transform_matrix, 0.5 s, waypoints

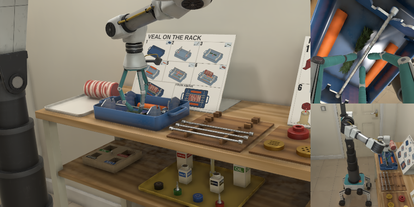R 432 -95 841, 0 3 -100, -100 -9 0, 28, tips 0 -21 200, 18 10 199, -18 10 199. Base. Camera -532 -1059 1251, 71 65 -28, 66 -75 -6
matrix: 0.093 -0.996 -0.002 0.432 -0.995 -0.093 0.032 -0.095 -0.033 -0.001 -0.999 0.841; gripper: 0.028; thumb: 0.000 -0.021 0.200; index: 0.018 0.010 0.199; middle: -0.018 0.010 0.199
base: 0.000 0.000 0.000

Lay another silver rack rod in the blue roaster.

matrix: 0.093 -0.996 -0.004 0.433 -0.995 -0.093 0.026 -0.134 -0.026 0.002 -1.000 0.904; gripper: 0.029; thumb: 0.000 -0.020 0.199; index: 0.018 0.011 0.199
